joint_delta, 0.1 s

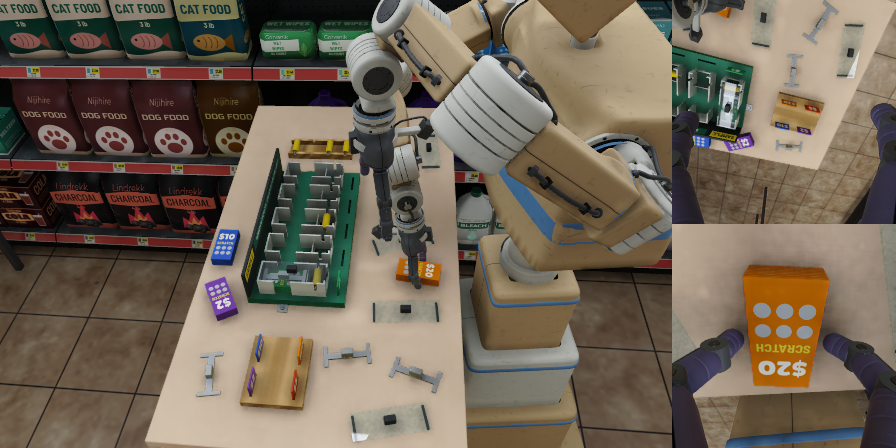R joints 74 -8 -117 85 -61 -4 -72, 235 -20 20, -17 5 -98, -26 -97 0, 60, tips 0 -39 146, 0 38 147. L joints 134 15 -101 100 -83 42 94, 342 145 411, 0 0 -100, -18 98 0, 126, tips 0 75 146, 0 -74 147. Torso joints 637. Base. Camera 376 806 1051, 3 -69 -72, -100 1 -6

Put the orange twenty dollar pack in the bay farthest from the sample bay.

R500500500500500500500490t500505500i500495500 B500500500
